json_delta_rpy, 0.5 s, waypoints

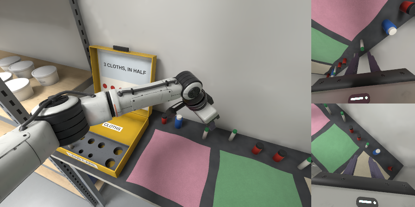R 345 -525 155, 40 12 -91, 28 -96 0, 44. L 559 -183 101, 25 -46 -85, 88 48 0, 33. Base. Head 3 41. Camera 154 4 550, 75 4 -66, 5 -100 0

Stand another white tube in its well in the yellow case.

{"left": {"position": {"x": -0.1, "y": -1.0, "z": -41.6}, "rotation": {"roll": 0.0, "pitch": -0.1, "yaw": 0.1}}, "head": {"pan": -0.1, "tilt": 0.0}}
